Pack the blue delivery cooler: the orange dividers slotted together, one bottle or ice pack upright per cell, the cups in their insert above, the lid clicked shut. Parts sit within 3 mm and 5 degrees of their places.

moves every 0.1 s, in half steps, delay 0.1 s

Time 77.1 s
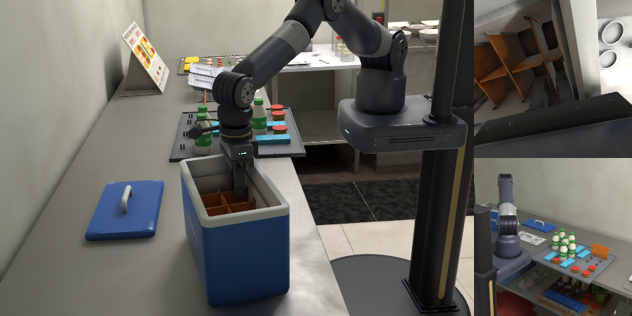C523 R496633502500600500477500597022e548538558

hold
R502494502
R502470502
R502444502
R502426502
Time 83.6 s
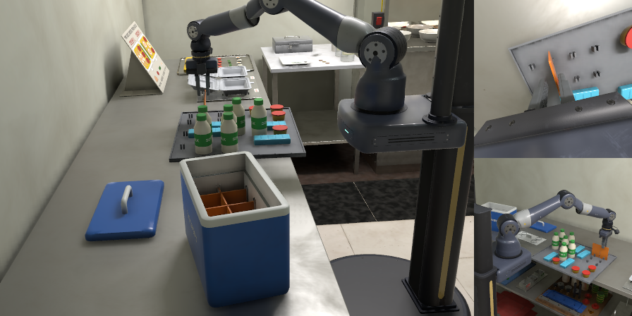C523 R468636709500600500600500500020e533547664

hold
hold
R502494500
R502470498
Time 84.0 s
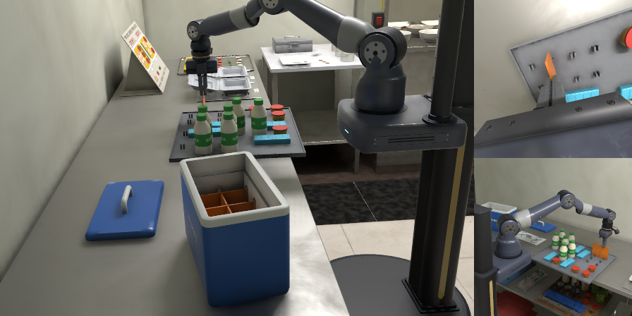C523 R468636709500600500600500500002e533547664

R503444497500498500500
R505420478500488500500
R507412457500480500500
R511416431500474500500
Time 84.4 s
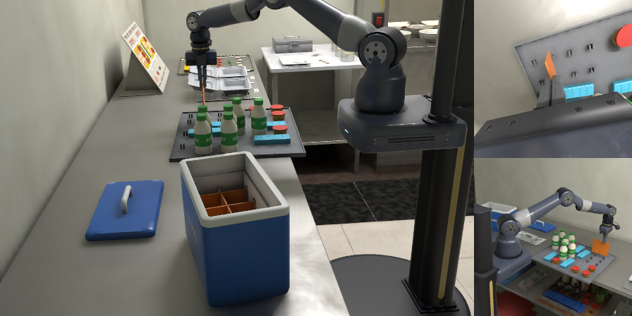C523 R468623706500600500600500506002e536537660

R512432415500472500500
R513444402500470500500
R514454399498472500500
R514460397498472500500
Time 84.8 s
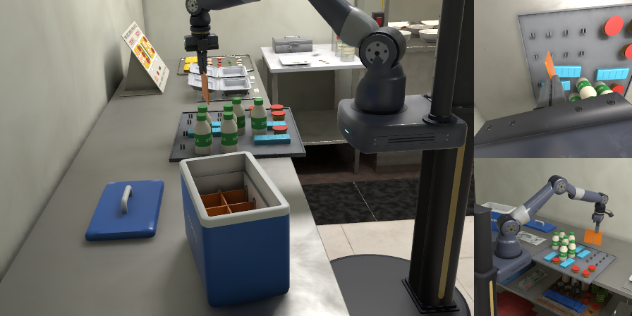C523 R470610687500600500596500527002e542521648

R515464393500472500500
R515470391500474500500
R515472391500474500500
R513476392498474500500
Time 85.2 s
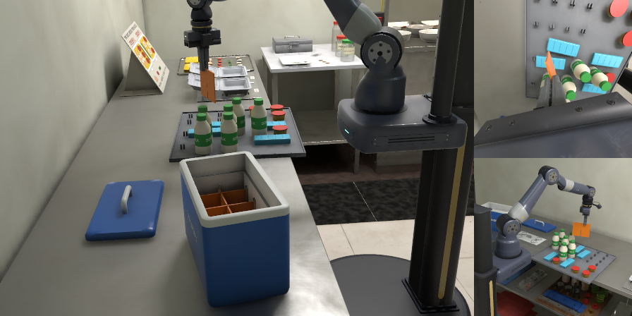C523 R473603664500600500589500546002e547511636

R513478390498474500500
R515480391500474500500
R515480391500474500500
R515482391498476500500
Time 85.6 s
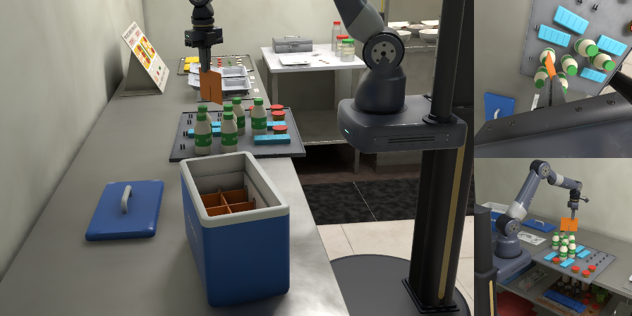C523 R475598641500600500578500562002e553505625

R513484390498476500500
R513484390500476500500
R515486391500476500500
R516488389498474500500
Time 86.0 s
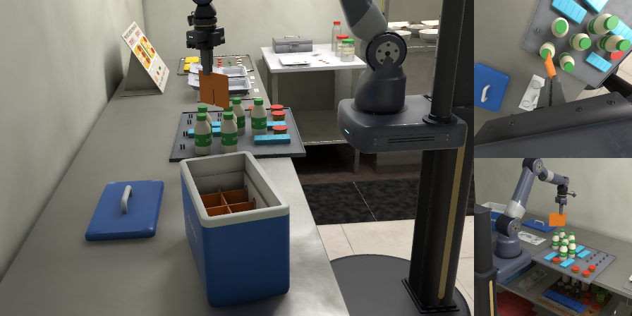C523 R478595617500600500566500575002e556503616

R516488389498474500500
R513488392498476500500
R513486390500476500500
R515488391500476500500
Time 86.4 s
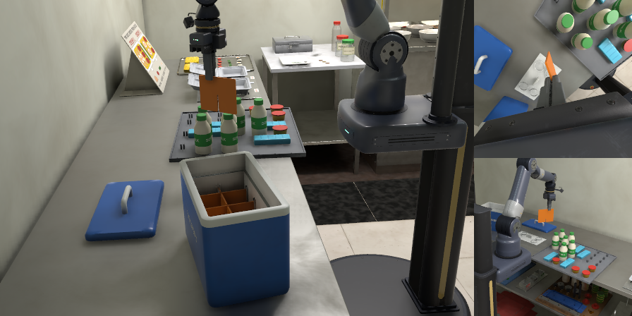C523 R481593593500600500550500586002e558502607

R516488389498474500500
R513488390498474500500
R513488392500474500500
R515488391500474500500
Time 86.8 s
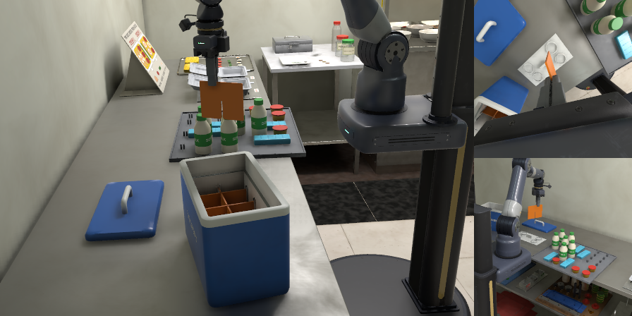C523 R483590569500600500533500594002e557504597

R515488391498474500500
R515490391498472500500
R515490393498472500500
R513490390498472502500
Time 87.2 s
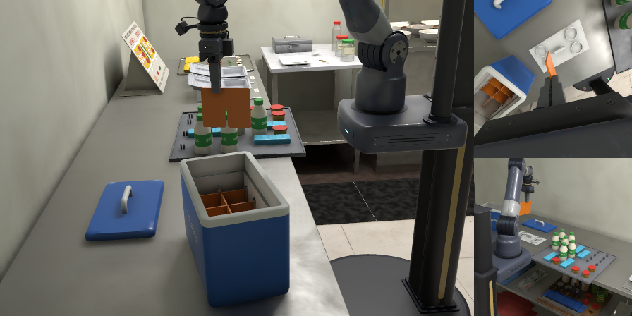C523 R486588545500600500513500599002e556509586

R513490392500470502500
R514494395500468500500
R516496399498466500500
R512500427498470500500
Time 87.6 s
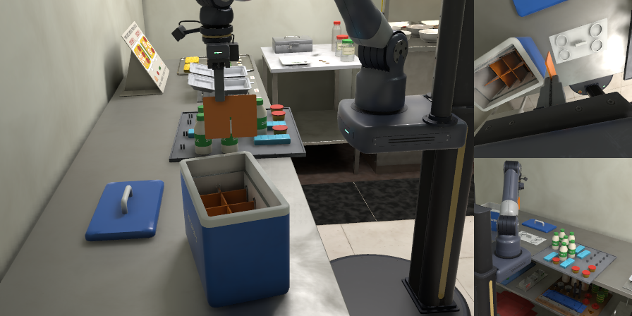C523 R489587521500600500490500599002e553518573

R507500457500478500500
R503500484500488500500
R503500497
hold
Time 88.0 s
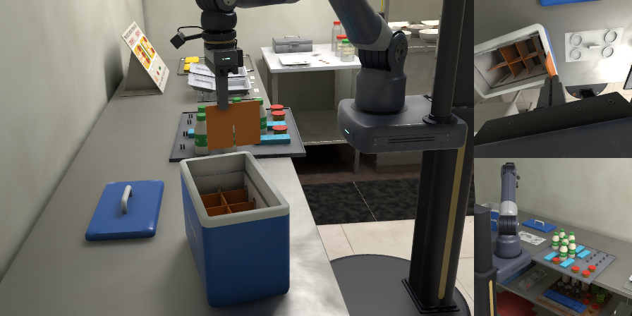C523 R490587512500600500476500597002e552522570

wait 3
R501498504
R501498506
hold
hold
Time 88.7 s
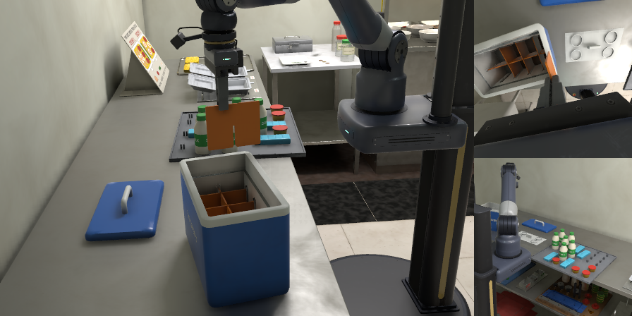C523 R490588513500600500476500597002e552522570

hold
B500503500
B500511500
B500524500
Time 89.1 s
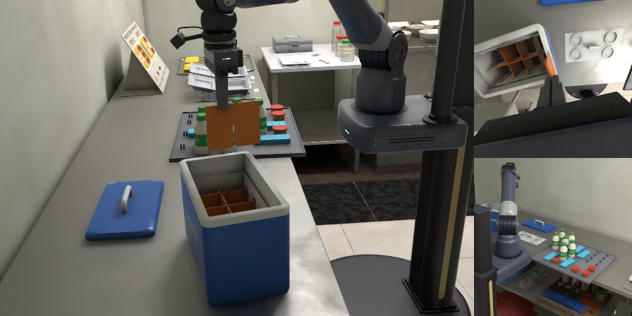C523 R490587512500600500476500597002e552522568

B500538499
B500549499
B500556499
B500561499
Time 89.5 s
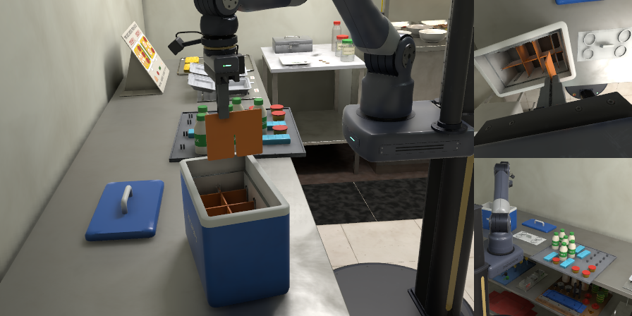C523 R490588492500600500477500597002e553522549

B500562499
B499561499
B499556500
B500548500
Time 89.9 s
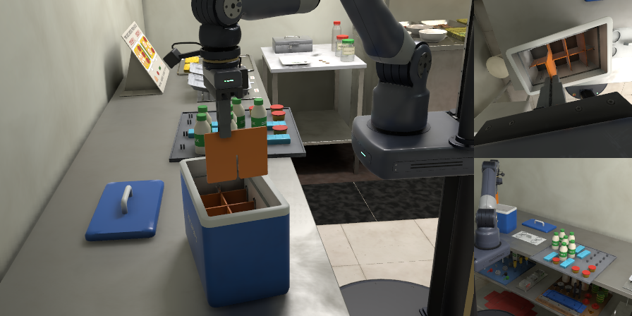C523 R492588466500600500477500597002e554522523

B500539499
B500527499
B500513500
hold
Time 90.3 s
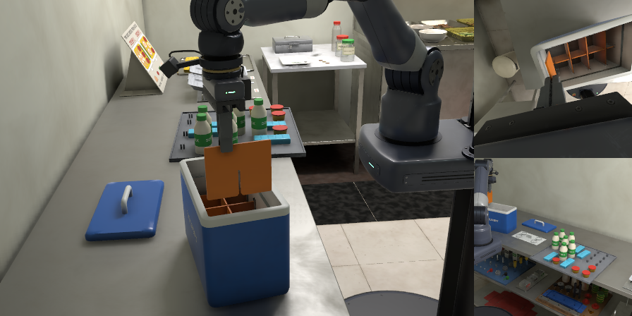C523 R492588454500600500477500597002e554521511

hold
hold
hold
hold
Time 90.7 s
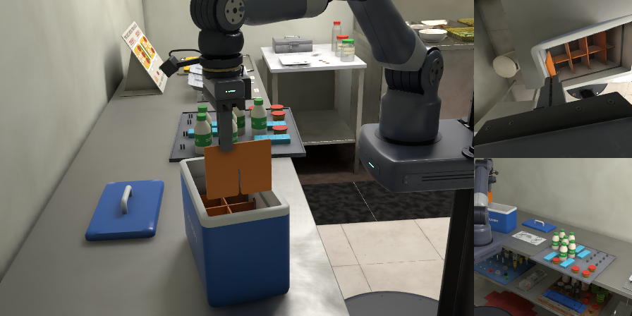C523 R492588454500600500477500597002e554522511

hold
R496500501502500490500
R492506500504500482500
R492524500503500484500
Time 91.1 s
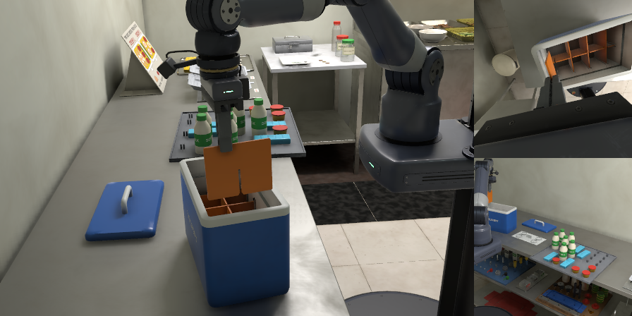C523 R491588454507600502477500597002e550527509

R498538502502500490500
R503542503
R503542503500500498500
R503532503
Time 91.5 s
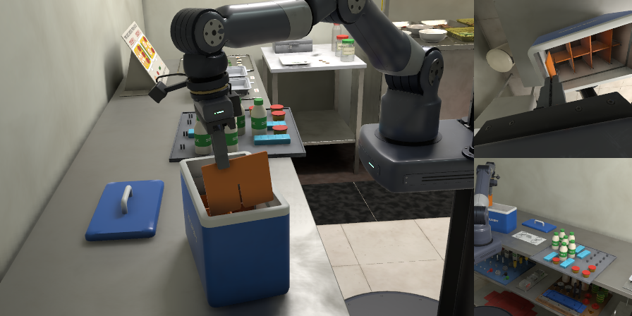C523 R490597453511599503477500597002e548531507

R502524502
R498514502
R494506501
R496502501499500506500
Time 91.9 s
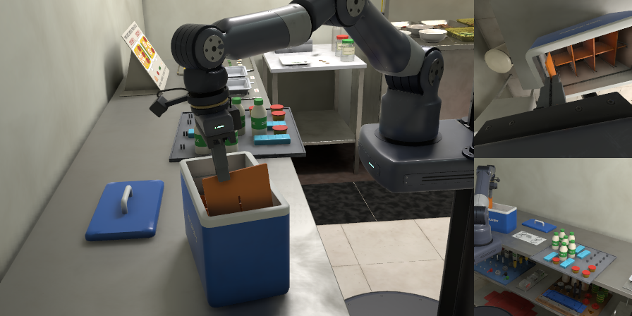C523 R489601453512599503477500597002e547533507

R505502503497500512500
R509508504496500518500
R511512504496500518500
R511516504
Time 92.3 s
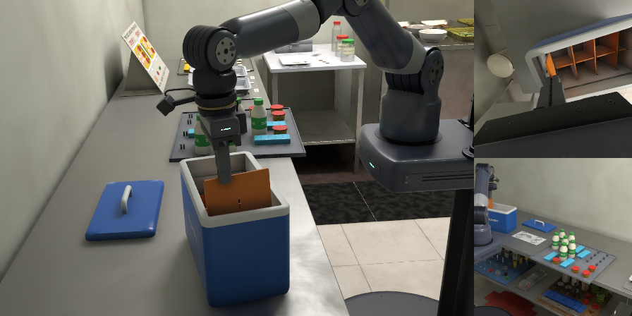C523 R491603454502600501477500597002e552526509

R509518504
R505524503
R504528501
R504534501498500500500
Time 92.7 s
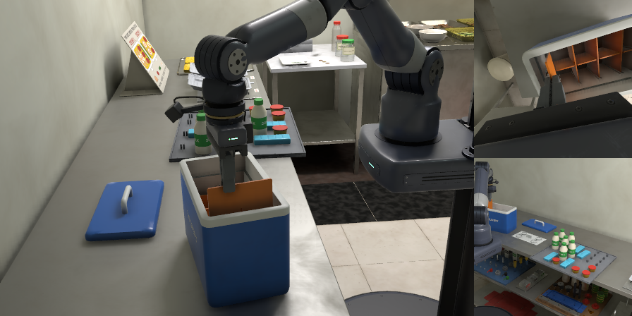C523 R492609454500600500477500597002e552525508

R503540503
R503550503
R502560502
R502564500
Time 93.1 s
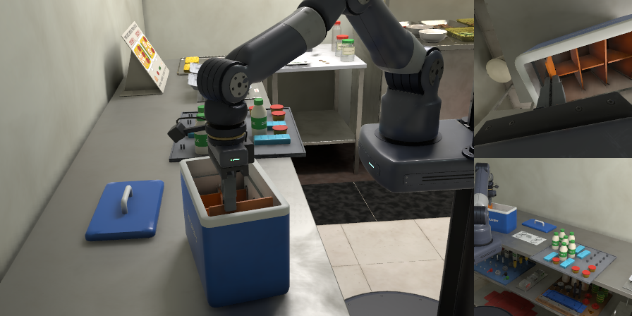C523 R492620454500600500477500597002e550529507

R502562500
R504558501
R504548501500500500500
R504526501
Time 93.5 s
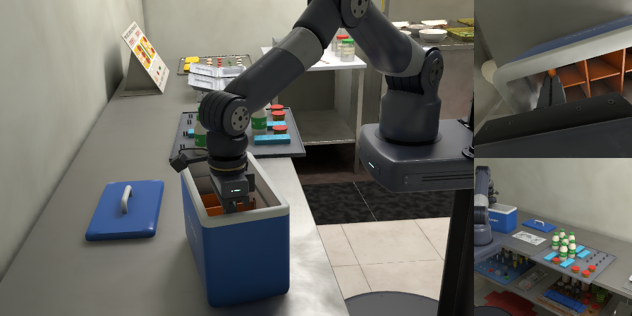C523 R492632454500600500477500597002e548534505

hold
hold
R504498501500500500530
hold
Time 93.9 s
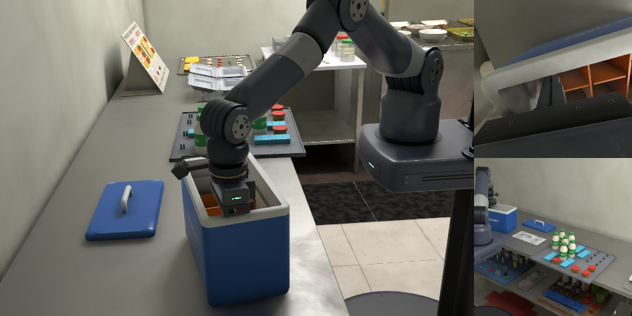C523 R492634454500600500477500597008e548534504

R502498502
hold
hold
hold
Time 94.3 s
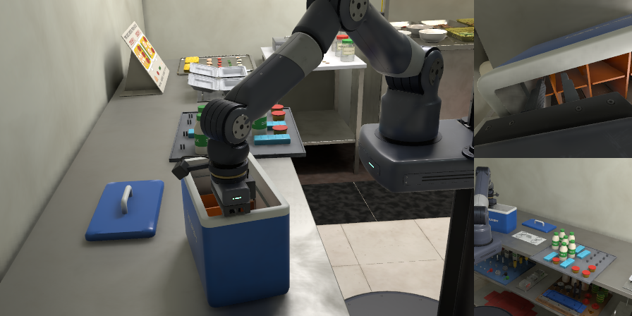C523 R492634455500600500477500597031e548534505

R500492498
R500470498
R500444498
R502426498
R502422502
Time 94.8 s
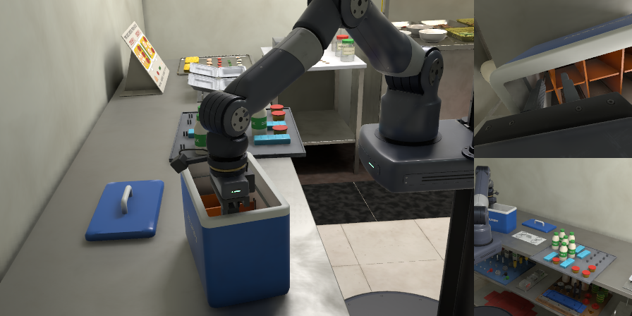C523 R492626454500600500477500597032e550530506

R501420504500502500500
R499424514500506498500
R496442546500514500500
R492464584500522500500
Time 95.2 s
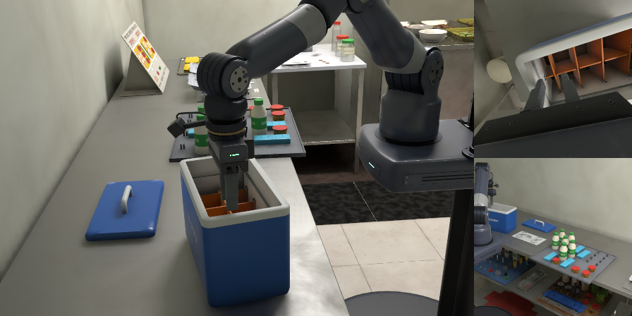C523 R492611456500600500480500598032e552523511

R490480604500522500500
R489490610500522500500
R489496610500520500500
R489498610500520500500
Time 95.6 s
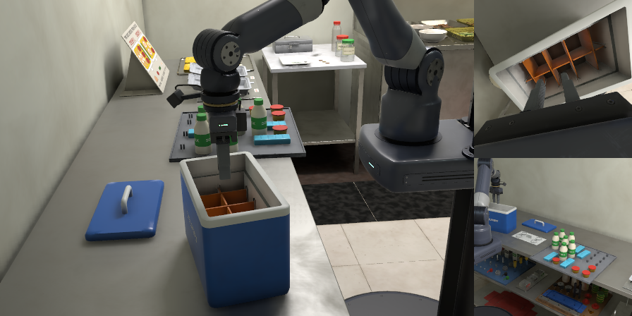C523 R489607478500600500497500600032e554514523

R489500610500518500500
R491502610500518500500
R490504612500518500500
R489504610502518500500
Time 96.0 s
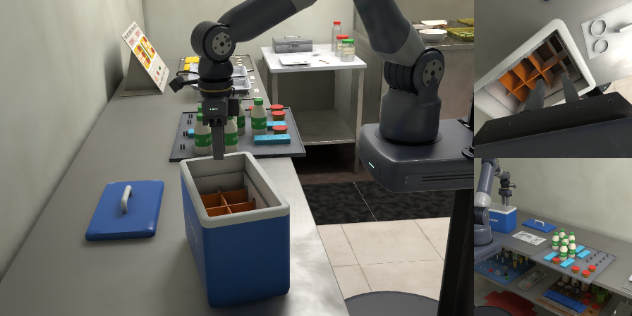C523 R487608501500600499511501599032e555509535

R489504610502518500500
R489506610500518500500
R488506612500516500500
R489506610502516498500
